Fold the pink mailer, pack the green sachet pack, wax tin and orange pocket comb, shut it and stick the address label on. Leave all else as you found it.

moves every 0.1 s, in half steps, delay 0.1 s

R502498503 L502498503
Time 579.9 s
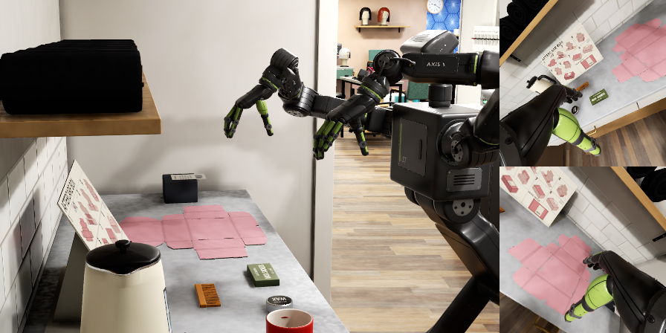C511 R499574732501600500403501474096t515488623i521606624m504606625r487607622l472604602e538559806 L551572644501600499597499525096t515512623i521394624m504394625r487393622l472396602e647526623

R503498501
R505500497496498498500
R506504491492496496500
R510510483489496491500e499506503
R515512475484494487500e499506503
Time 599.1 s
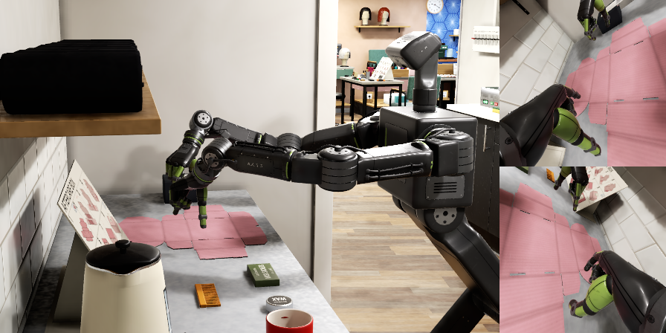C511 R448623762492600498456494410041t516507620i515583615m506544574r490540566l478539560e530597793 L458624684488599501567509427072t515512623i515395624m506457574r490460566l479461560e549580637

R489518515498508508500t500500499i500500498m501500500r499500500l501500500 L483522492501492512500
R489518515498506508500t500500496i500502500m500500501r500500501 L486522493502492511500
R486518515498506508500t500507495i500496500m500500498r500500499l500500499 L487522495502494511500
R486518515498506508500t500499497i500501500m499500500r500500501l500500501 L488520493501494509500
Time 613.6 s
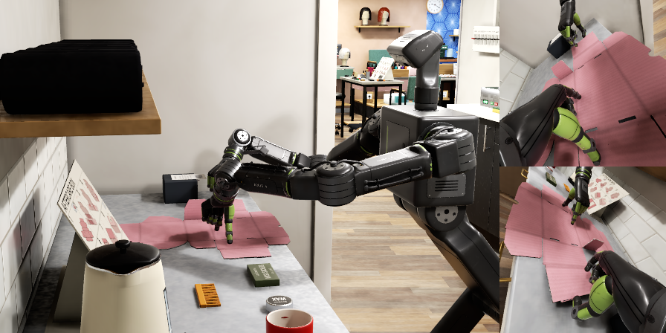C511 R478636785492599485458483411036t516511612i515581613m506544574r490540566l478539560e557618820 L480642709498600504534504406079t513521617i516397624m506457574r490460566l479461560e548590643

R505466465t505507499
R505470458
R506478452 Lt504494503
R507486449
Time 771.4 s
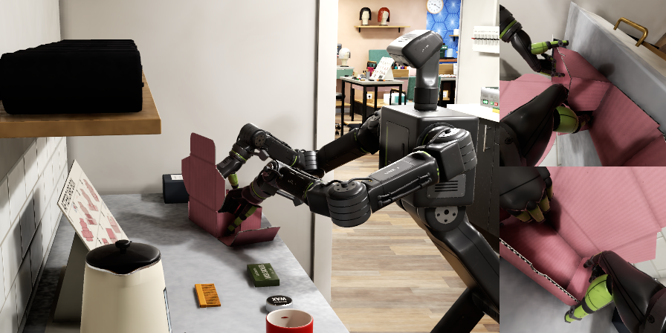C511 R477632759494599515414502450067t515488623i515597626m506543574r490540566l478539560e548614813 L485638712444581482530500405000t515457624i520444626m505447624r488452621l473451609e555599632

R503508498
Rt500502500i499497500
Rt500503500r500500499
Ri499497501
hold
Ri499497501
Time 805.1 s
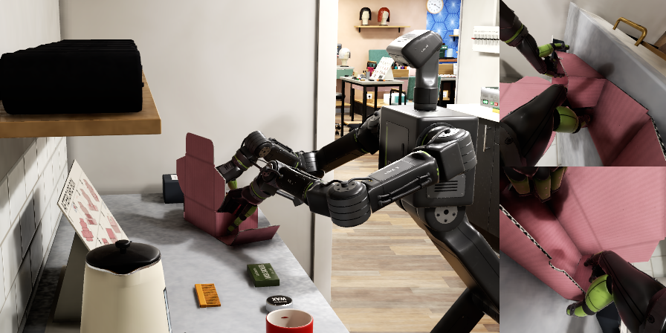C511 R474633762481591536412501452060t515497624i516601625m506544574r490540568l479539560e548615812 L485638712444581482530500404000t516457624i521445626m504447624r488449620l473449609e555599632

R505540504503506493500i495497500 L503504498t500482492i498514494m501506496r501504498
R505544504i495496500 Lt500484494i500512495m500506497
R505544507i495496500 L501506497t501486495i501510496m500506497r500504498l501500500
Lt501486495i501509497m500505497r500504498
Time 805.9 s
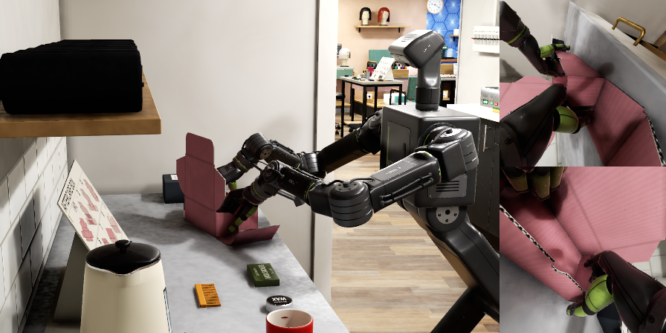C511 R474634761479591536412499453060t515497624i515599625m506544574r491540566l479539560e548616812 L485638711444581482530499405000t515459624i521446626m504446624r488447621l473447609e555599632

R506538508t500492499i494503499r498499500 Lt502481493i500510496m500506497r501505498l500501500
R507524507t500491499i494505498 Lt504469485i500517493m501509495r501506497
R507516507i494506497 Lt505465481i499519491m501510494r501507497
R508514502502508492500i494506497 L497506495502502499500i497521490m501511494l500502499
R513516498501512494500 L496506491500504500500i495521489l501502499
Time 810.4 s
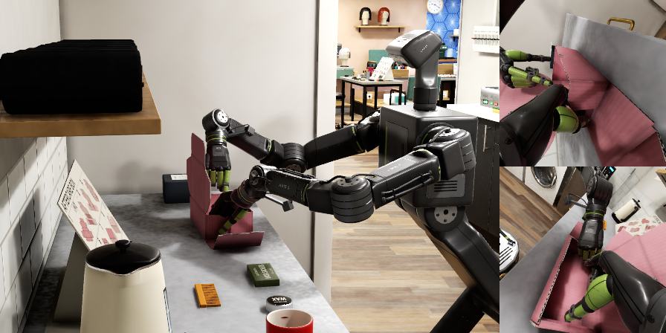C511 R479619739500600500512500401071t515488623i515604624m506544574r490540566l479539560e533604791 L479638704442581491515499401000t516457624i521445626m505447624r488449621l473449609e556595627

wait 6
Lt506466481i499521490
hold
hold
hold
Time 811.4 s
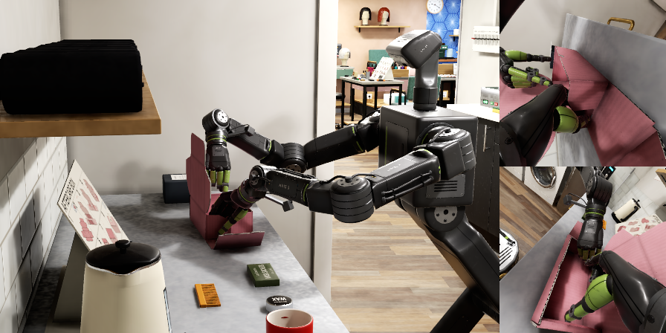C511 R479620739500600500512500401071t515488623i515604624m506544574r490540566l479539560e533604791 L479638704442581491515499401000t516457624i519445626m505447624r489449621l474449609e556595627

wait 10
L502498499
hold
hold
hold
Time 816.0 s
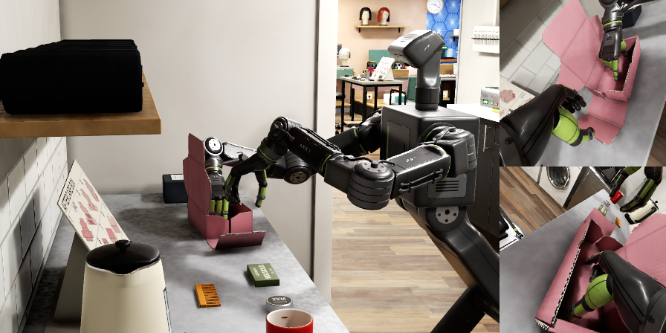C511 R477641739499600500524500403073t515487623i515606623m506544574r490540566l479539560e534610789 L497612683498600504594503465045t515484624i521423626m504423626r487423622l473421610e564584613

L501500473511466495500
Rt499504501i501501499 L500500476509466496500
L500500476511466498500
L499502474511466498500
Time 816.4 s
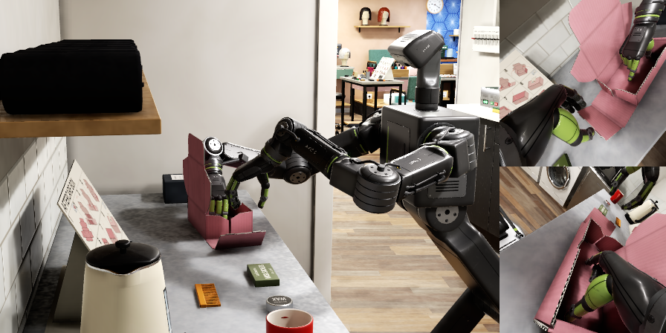C511 R477641739499600500524500403073t515487623i515606624m506544574r490540566l479539560e534610788 L498612679499599511599502488045t515484624i521423626m504423626r487423622l473421610e566585611

L500502476508466497500
L500500476508466497500
Rt499506502 L500500476509468499500e507494493
L500502486506480498500
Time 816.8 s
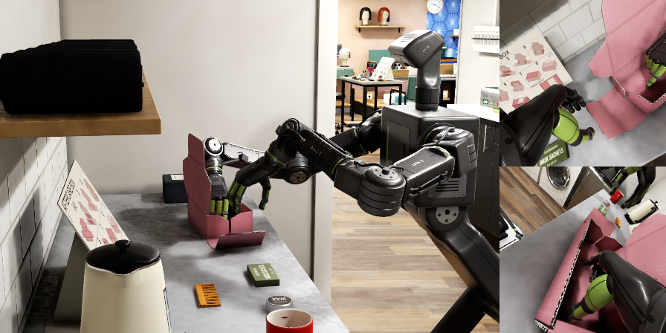C511 R477641739499600499524500403073t515486622i515605624m506544574r490540566l479539560e534610788 L498612672496598519598501518045t515484624i521423626m504423626r487423622l473421610e569586608

Rt499507502
hold
Ri502503499
Rt499507502
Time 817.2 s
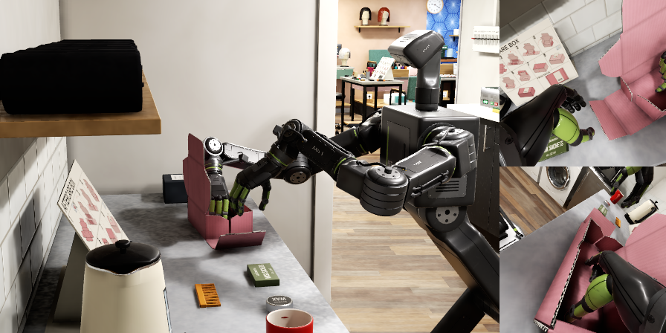C511 R477641739499600499524500403073t515486623i515605624m506544574r490540566l479539560e534610788 L498612671495598520597500523045t515484624i521423626m504423626r487423622l473421610e569585608

hold
L497500502
Rt498508502i501503499
Rt499508502
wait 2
Ri501501500 L498500501
Lt500503501i500496501m500504498r500501500
Rt499506501 Lt500511502i498486502m501518488r500512496l500504500
L498500501t500521501i496477500m502530469r501533476l503525491
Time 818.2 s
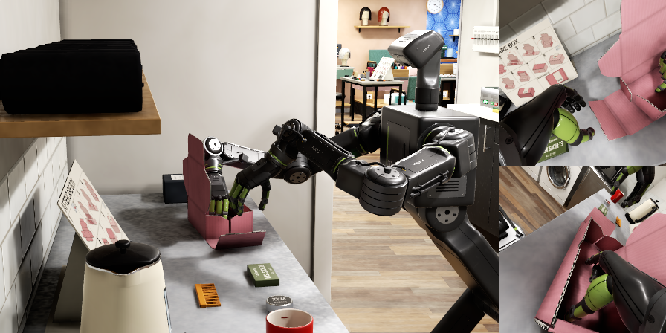C511 R477641739499600500523500403073t515487623i515607623m506544574r490540566l479539560e534610789 L498612672495598520597500523046t515484624i521422626m504424625r487423622l473421610e569585608

Rt498505500i501500500 Lt500523498i495478497m502526460r502535456l507540471
Lt500517497i497487496m502513468r499520455l505531455
Ri501499501 Ll502511464
Rt498505501 Lt500503499m500501494r501499490l500500481
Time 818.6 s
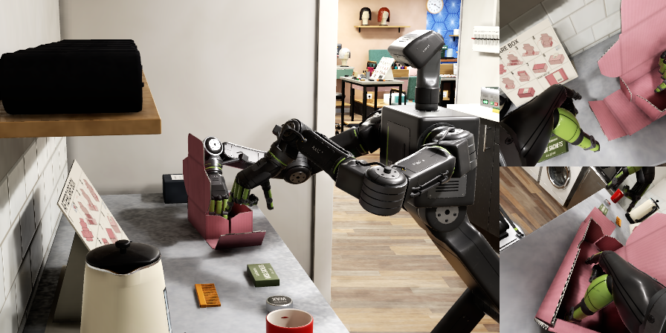C511 R477641739499600500523501403074t515487622i515608623m506544574r490540566l479539560e534610789 L498612672495598520597500523067t515509624i516397625m506457583r489461578l479461580e569585608

Rt498506502i501498501 Lm500499495r501499496
Ri501498501 Lr501500498
Ll501500499
Rt498506501
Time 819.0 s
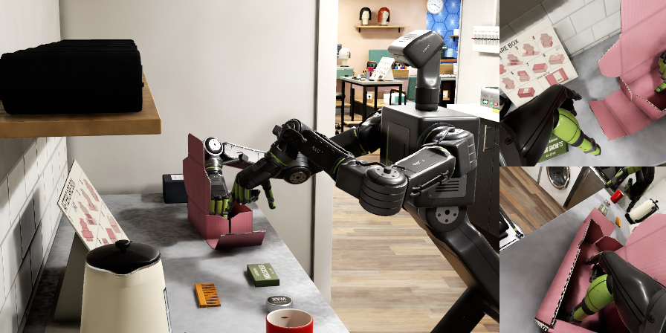C511 R477641739499600500523500403074t515486622i515606624m506544574r490540566l479539560e534610788 L498612672495598520597500523070t515512623i516399625m506456574r490460567l479461560e569585608

Ll500500499
hold
Ri501498501
hold
Ri501497501
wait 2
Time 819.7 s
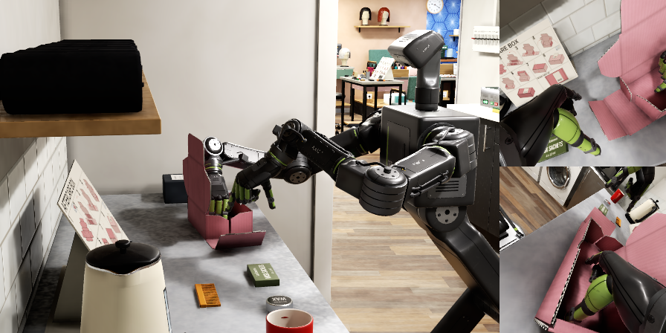C511 R477641739499600500523500403074t515487622i515607623m506544574r490540566l479539560e534610788 L498612672495598520597500523070t515512623i516399625m506456574r490460566l479461560e569585608

Ri501496502
hold
Ri501495502
hold
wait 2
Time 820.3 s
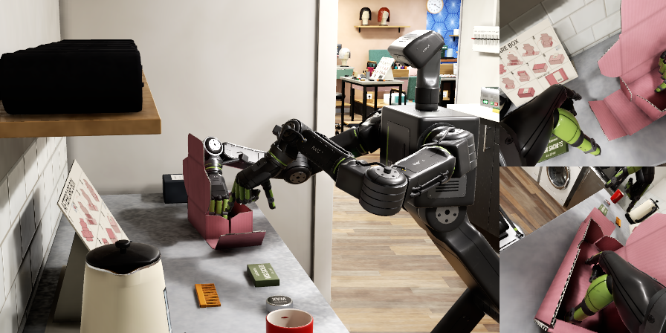C511 R477641739499600500524500403074t515486622i515606623m506544574r490540566l479539560e534610788 L498612672495598520597500523070t515512623i516399625m506456574r490460566l479461560e569585608

hold
hold
hold
Ri501495502
hold
hold
Ri500495502
hold
Ri500494502
hold
Ri501494502
hold
hold
hold
Ri501493502
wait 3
Ri501492503
hold
hold
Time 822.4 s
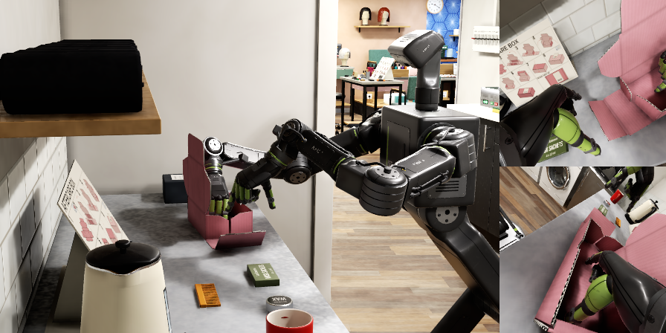C511 R477641739499600500524500403074t515486622i515607623m506544574r490540566l479539560e534610788 L498612672495598520597500523070t515512623i516398625m506456574r490460566l479461560e569585608

hold
hold
Ri501492502
hold
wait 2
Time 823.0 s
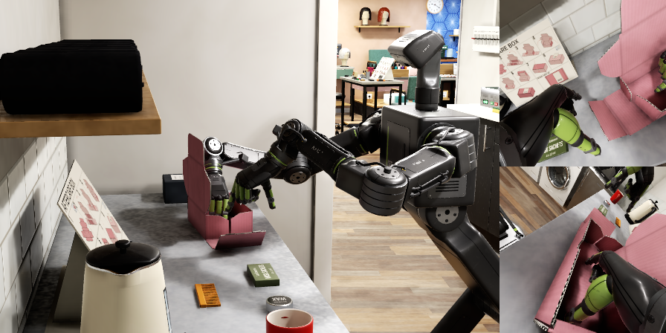C511 R477641739499600499524500403074t515486622i515606623m506544574r490540566l479539560e534610788 L498612672495598520597500523070t515512623i516398625m506456574r490460566l479461560e569585608

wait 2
Ri501490503
Ri501488503
Ri501487503
Ri502486504
Ri502485504 L497504499503498501500t500490501i499505500
Rt497507501 L498520494515496504500
L498540487526496506500t500492501i500502500
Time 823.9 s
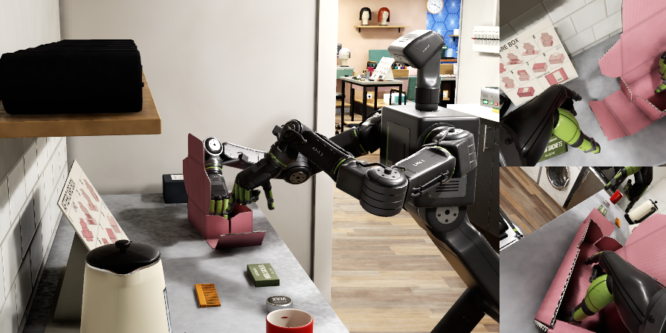C511 R477641738499600499523499403075t515485622i516606623m506544574r490540566l479539560e534610788 L498614671494597525597500524058t515504624i515405627m506456574r490460566l479461560e571587607

Ri501485504 L497556485532496507500t500495500
Rt497508502 L497564492530496509500t500496500i500496498
L496568501524494508500i500496498
L494568509519496504500t500495500i500497499r500500499
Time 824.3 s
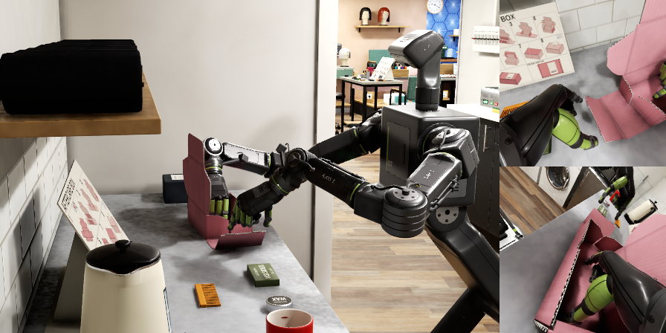C511 R478641738499600499523499403075t515485621i515605624m506544574r490540566l479539560e535610788 L498627670487589545596500528052t515499624i515407627m506456574r490460566l479461560e581598602

L492560517515498504500t500482500i500510501m500500498r500500498l500500498
Rt497508501 L491550523512500504500t500501500i500496498m500501500r499500500l501500500
L490540528509500503500i500491497m500500501r500500501l500500501
L489530530508500502500i500488497m500500501l500500501
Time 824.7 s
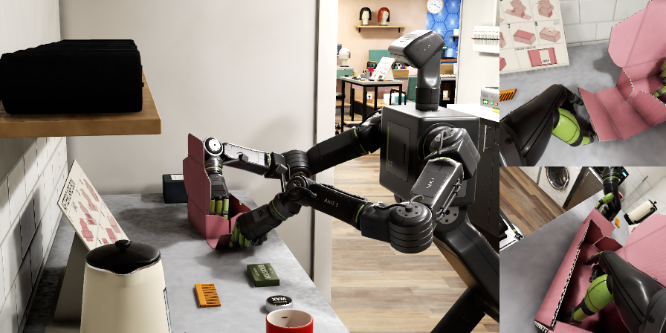C511 R478641738499600499523499403075t515485621i515605624m506544574r490540566l479539560e535610788 L496637674485584552596500528043t515492625i515412628m506457574r490460566l479461559e583604603

Rt497508502 L492516520506500501500i500493498
Li500495498
Lt500499500i500494498
Lt500483500i500508501m500500498r500499498l500500499
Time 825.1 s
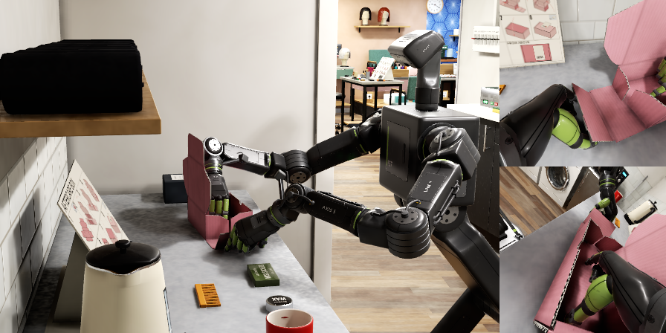C511 R478641738499600499523499403075t515484621i515605624m506544574r490540566l479539560e535610788 L495640677484582555596500528052t515498624i515407627m506456574r490460566l479461560e582608606

Lt501468498i501524501m500500497r500500497l501500497
Lt502464495i502534498m500500497
L493500512498502504500t500519500i499482496m500500502r500500502l500500501e494496502
L490500528497506509500i498470497r500500502l500500502
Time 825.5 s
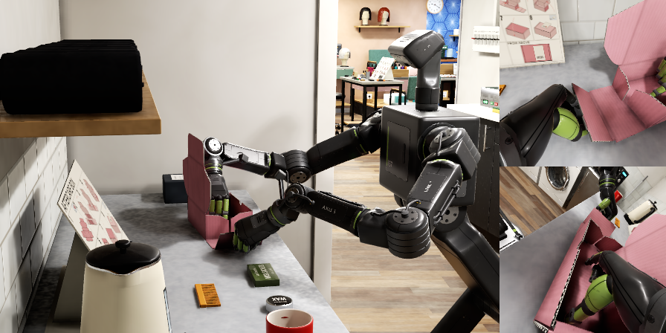C511 R478641738499600499523499403075t515485621i515605624m506544574r490540566l479539560e535610788 L495640678484582555596500528004t516467622i517439628m506456571r491460564l479461557e582608606

L491496533495506518500t499529501i498467496
Rt498508501 L497492524494502526500i500486495
L501488516493496532500i501494497
L504486517491490533500i501497497
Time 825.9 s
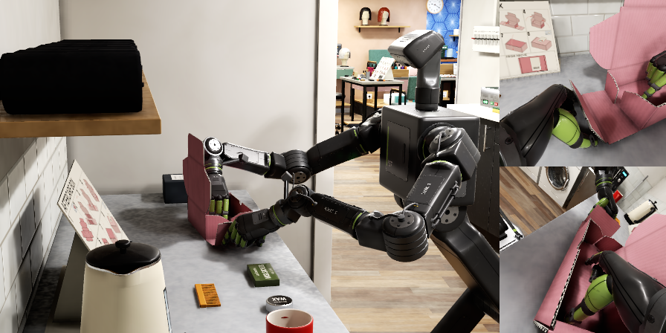C511 R477641738499600499523499403075t515485621i515605624m506544574r490540566l479539560e535610788 L494639683472581552595517525054t515500624i514405626m506456574r491460566l479461559e582610607

Rt498508502 L503484522490484528500t500501500i501499498
L499480527491480526500
L496474529491486518500
L493468532490498507500i501501501
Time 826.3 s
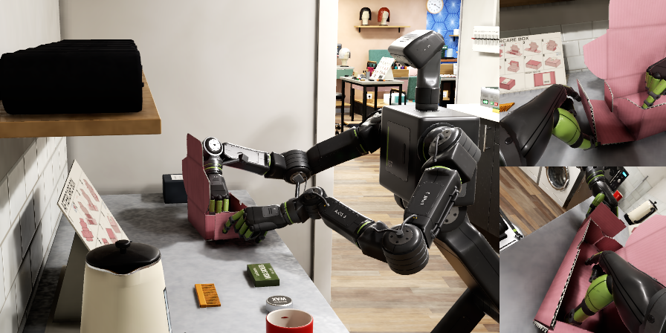C511 R478641738499600499523499403075t515484621i515605624m506544574r490540566l479539560e535610788 L494634687449576540585539534057t514501624i515403623m506456574r491460566l479461559e582621615

L488466535489508498500t501499500
L486470536488510493500i501502502e454470517
L485474539486510493500t502499500e451468521
L485478542484510491500i501503501e450470529
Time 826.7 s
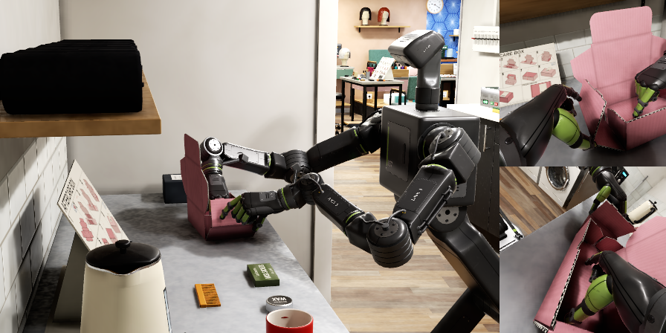C511 R478641738499600499523499403075t515485621i515605624m506544574r490540566l479539560e535610788 L492627693452580537588540527056t513501624i515403625m506456574r491460566l479461559e576617617

Ri502486503 L483482546482510491500t503500500i501503501e450472537
L484488547479508490500i500504501e451472541
L486492543478514493500i500504501
L489496534479522495500
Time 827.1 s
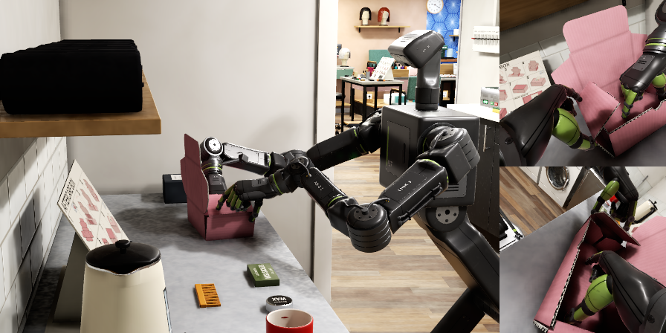C511 R477641738499600499523499403075t515485622i515605623m506544574r490540566l479539560e535610788 L489624702460587528592537515055t514500624i516405625m506456574r491460566l479461559e565611625

Rt497508501 L492498524479526497500i500503501
L496500519480528499500
L497502517479528495500t499500500i500503500
L497504517478526489500
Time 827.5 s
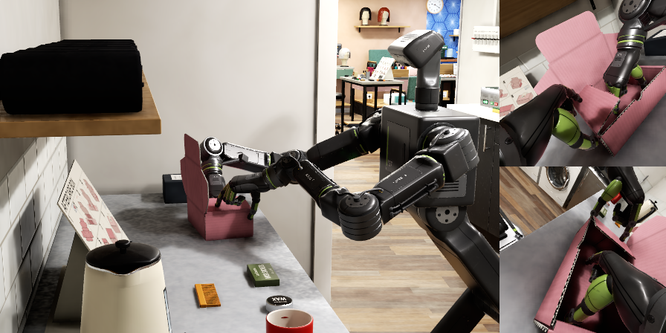C511 R477641738499600499523499403075t515485621i515606623m506544574r490540566l479539560e534610788 L488624707467592521593536490054t516501624i515406626m506456574r491460566l479461559e560605627

L494506516477522484500
L495510513475516481500i500501500
L492510510474508476500e469454533
L492510506473502475500i501500500
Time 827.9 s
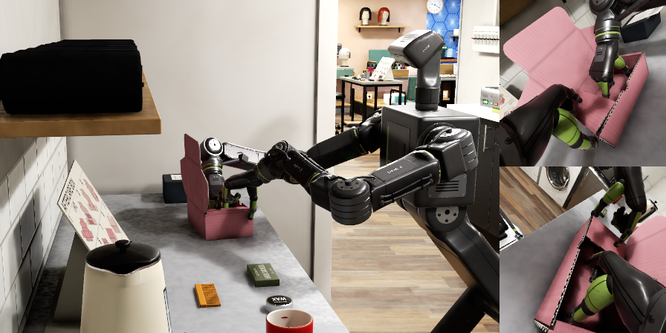C511 R477641738499600499523499403075t515485621i515606623m506544574r490540566l479539560e535610788 L488625710481598508594520471054t515501624i515407625m506456574r491460566l479461559e555597631

L492510503476496475500
L493512500476488475500i501499500
L492512496477482477500
L493510490479476480500
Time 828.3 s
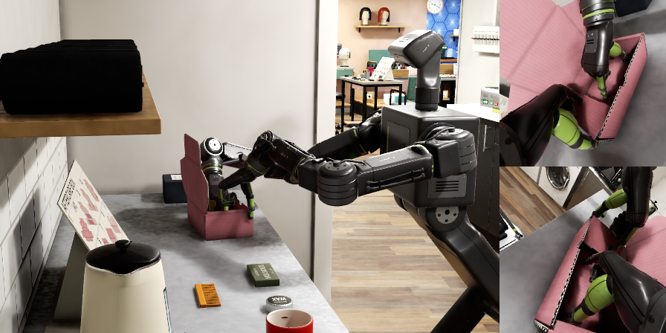C511 R477641738499600499523499403075t515485621i515606623m506544574r490540566l479539560e534610788 L487628709502599487597495477055t515501624i516407625m506456574r491460566l479461559e548588644

L493508490487480487500i499499500
hold
Li498500500
Ri501485504 L499500496i498500500
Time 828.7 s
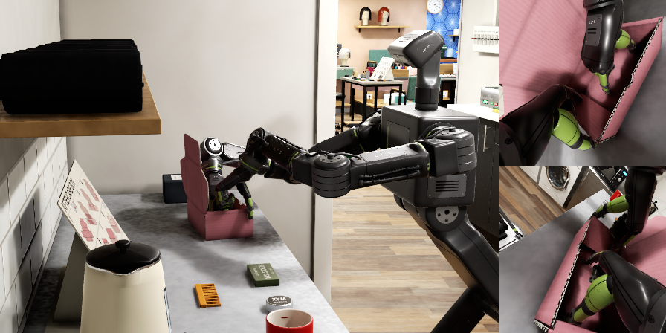C511 R477641739499600499523499403075t515485621i515606623m506544574r490540566l479539560e534610788 L487629708509598482598488486055t515501624i516406625m506456574r491460566l479461559e546586648

Lt500499501
Li497501500
hold
Li498502500
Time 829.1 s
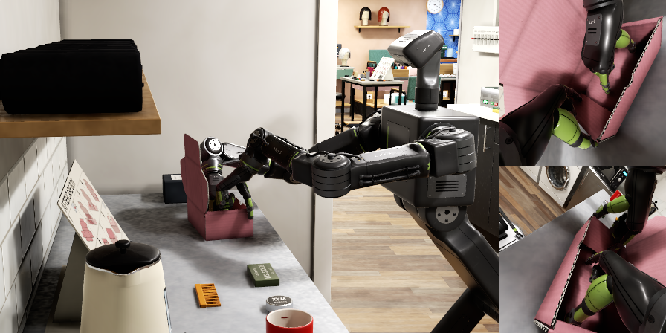C511 R477641739499600499523499403075t515485621i515606623m506544574r490540566l479539560e534610788 L487628708509598482598488485056t515501625i515405625m506456574r491460566l479461559e546586648

Lt501493500i500509501m500500499r499500499l500500499
Lt501485501i501517501m500500497r500500497l500500498
Lt501479500i501523500r500500497l501500497
Lt500488500i500514500m500500497r500500497
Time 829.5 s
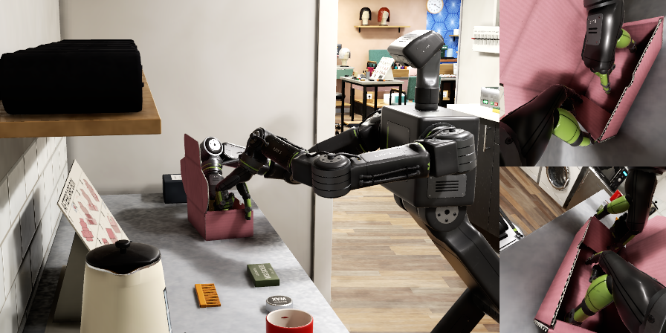C511 R477641739499600499523499403075t515485621i515606623m506544574r490540566l479539560e534610788 L487628708509598482598489485039t514489625i516414626m506456572r490460563l479461557e546586648

Lt501499500i499504500m500500497r500500497l501499497
Lt502505500i499499500m500500497r500500497
Lt502506500i499498500m500500497r500500497l500500498
Rt498507501 Lt502506500i499496500m500500497r500499498l500499498
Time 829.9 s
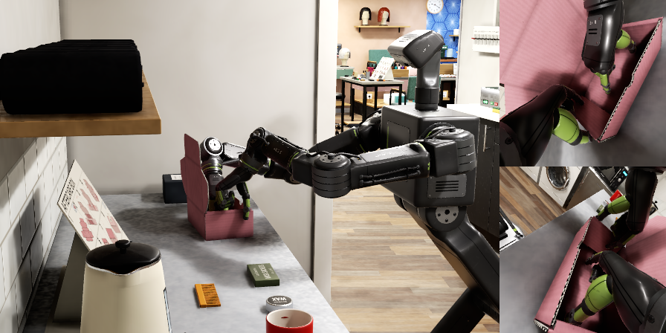C511 R477641739499600499523499403075t515485621i515606623m506544574r490540566l479539560e534610788 L487628708508598482598489485040t514490625i517415626m506456568r490460560l479460554e546586648

Lt501505500i498496500
Lt501504500i499496500r499498500l500499500
Lt501504499i499496499m500500502r499499502l500500502
Lm500500503r500500503l500501503
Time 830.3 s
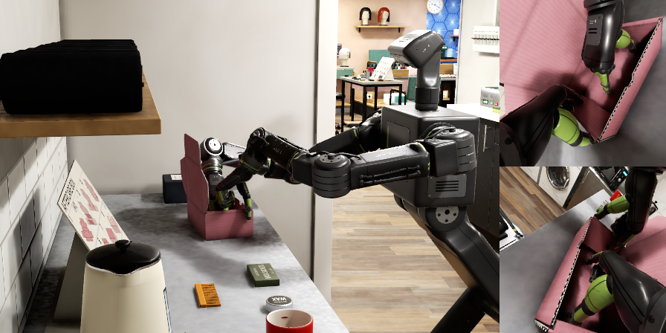C511 R477641739499600499523499403075t515485621i515606623m506544574r490540566l479539560e534610788 L487628708509598482598489485047t515495625i516411626m506456566r490459559l479459553e546586648

Lt500503500m500500503
Lt500504500i499496500m500500506r500501505l500501504
Ll500501504
Li498497500r500501503
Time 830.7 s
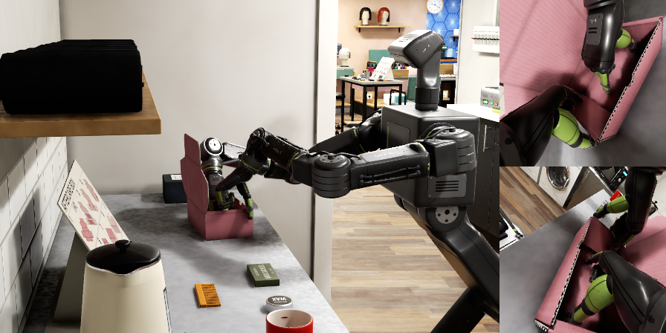C511 R477641739499600499524499403075t515485621i515606623m506544574r490540566l479539560e534610788 L487628708509598482598488486053t515500625i516406626m506456572r490460564l479461558e546586648

Lr500500501
Li498499499
hold
hold
hold
Li499501500
hold
hold
Li499502500
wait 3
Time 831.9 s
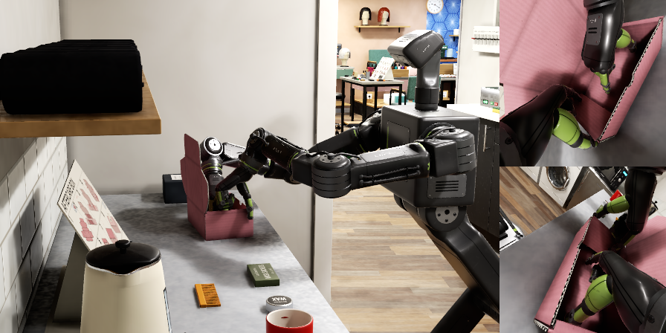C511 R477641739499600499524499403075t515485621i515606623m506544574r490540566l479539560e534610788 L487628708509598482598489486055t515501625i515405625m506456574r490460566l478461559e546586648

Li500503501
hold
hold
hold
hold
Li499503500
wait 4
Li499503501
hold
Li499504501
hold
hold
Li500503500
hold
hold
Li500503500
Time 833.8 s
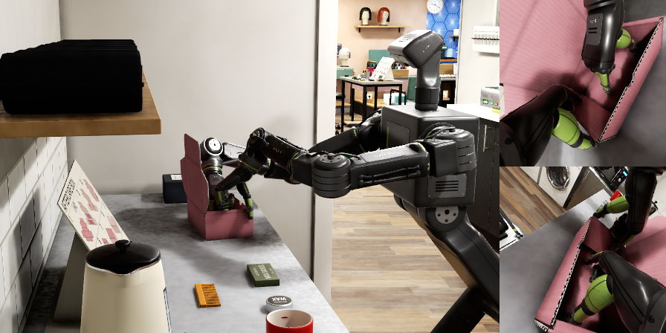C511 R477641738499600499524499403075t515485621i515606624m506544574r490540566l479539560e534610788 L487629708509598482598488486055t515501625i515406625m506456574r490460566l478461559e546586648

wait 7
Rt498508502 Li499502500
hold
hold
hold
hold
hold
Rt498508501
hold
Rt498507501 Lt500501500i499501501
L502500499500496500500t500508500i499493500
L506500501501492502500i499492499
L508502502501490502500i499492498
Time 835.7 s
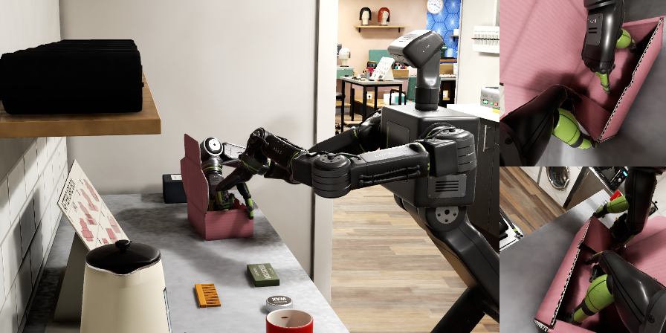C511 R477641738499600499524499403075t515485621i515606623m506544574r490540566l479539560e534610788 L487628708509598482598489487059t515504625i515404626m506456574r490460566l478461559e546586648

L508502502503490501500t501502500i500495498
L508502502503490501500t501501500
L508500502503490501500i500500499
L507500503503490501500i499503501
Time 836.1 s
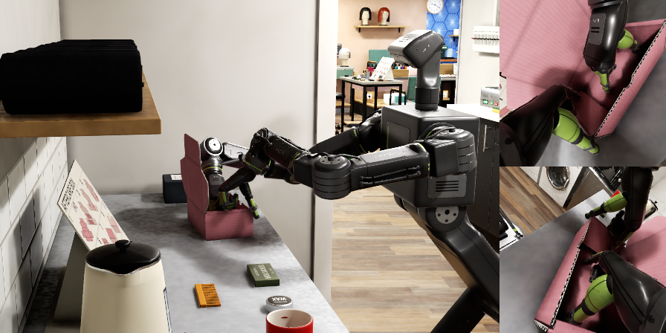C511 R477641738499600499524499403075t515485621i515606623m506544574r490540566l479539560e534610788 L489629708509598484599490493070t513510624i515394623m506456574r490460566l478461559e546587648

L502500503503490501500t502499500i499506502
L501502502503490501500i500509503
L501502502503490501500i500510503
L508504504504486502500t500501500i500511503
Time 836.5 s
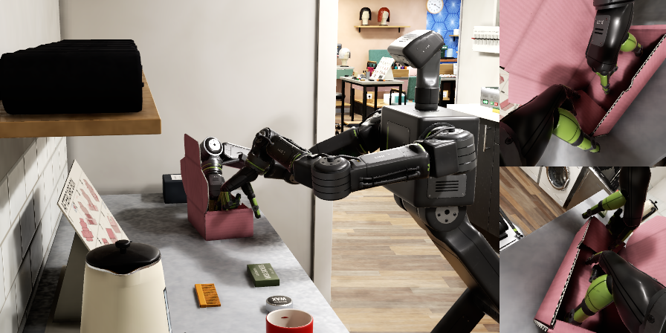C511 R477641738499600499524499403075t515485621i515606623m506544574r490540566l479539560e534610788 L490629709509599487600491500068t516509624i515395624m506456574r490460566l478461559e546588648

L517506508505478504500i499510502
L516512506503478505500i498509502
L507520503499484503500i498509501
L503524501493490497500i498510502
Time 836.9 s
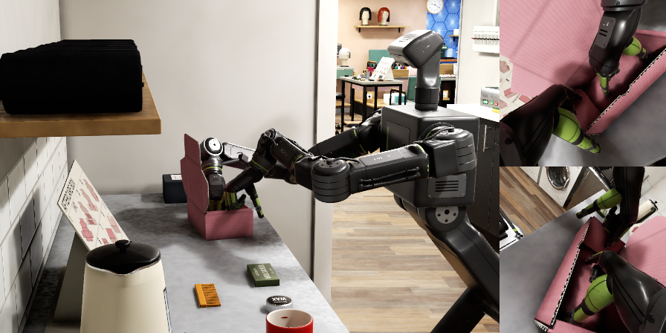C511 R477641739499600499524499403075t515485621i515606623m506544574r490540566l479539560e534610788 L492630712506599492599496514067t515510624i517400625m506456574r490460566l478461559e546590650

L499526498488492496500
L498522497485492496500i497510501m500500501
L499522496483490492500
R501532502503500498500 L499520496482492491500i497508501r500500501e492480537
